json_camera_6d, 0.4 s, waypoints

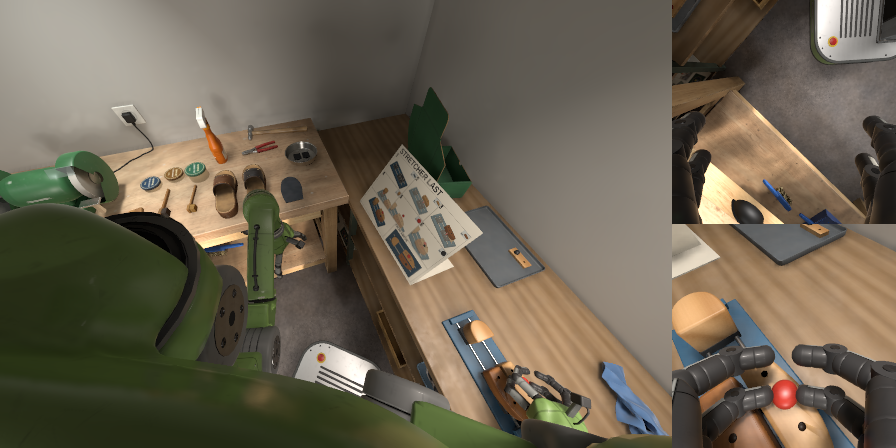R 493 390 579, 23 -24 94, 95 25 -17, 12, tips 18 -14 131, 18 14 130, -18 17 131, -18 -17 131. L -159 99 741, 7 54 84, -45 77 -46, 126, tips 18 74 147, 18 -74 147, -18 -74 147, -18 74 147. Base. Camera 1588, 0 -56 -83
{"right": {"position": [0.493, 0.390, 0.579], "rotation": [0.193, -0.938, -0.287, 0.955, 0.247, -0.167], "gripper": 0.012, "thumb": [0.018, -0.014, 0.131], "index": [0.018, 0.014, 0.130], "middle": [-0.018, 0.017, 0.131], "ring": [-0.018, -0.017, 0.131]}, "left": {"position": [-0.159, 0.099, 0.741], "rotation": [0.891, 0.341, -0.300, -0.448, 0.767, -0.459], "gripper": 0.126, "thumb": [0.018, 0.074, 0.147], "index": [0.018, -0.074, 0.147], "middle": [-0.018, -0.074, 0.147], "ring": [-0.018, 0.074, 0.147]}, "base": [0.000, 0.000, 0.000]}

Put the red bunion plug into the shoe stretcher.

{"right": {"position": [0.493, 0.391, 0.581], "rotation": [0.192, -0.939, -0.286, 0.955, 0.246, -0.167], "gripper": 0.017, "thumb": [0.018, -0.018, 0.131], "index": [0.018, 0.018, 0.130], "middle": [-0.018, -0.007, 0.113], "ring": [-0.018, 0.005, 0.114]}, "left": {"position": [-0.159, 0.099, 0.741], "rotation": [0.891, 0.341, -0.300, -0.448, 0.766, -0.460], "gripper": 0.126, "thumb": [0.018, 0.074, 0.147], "index": [0.018, -0.074, 0.147], "middle": [-0.018, -0.074, 0.147], "ring": [-0.018, 0.074, 0.147]}, "base": [0.000, 0.000, 0.000]}
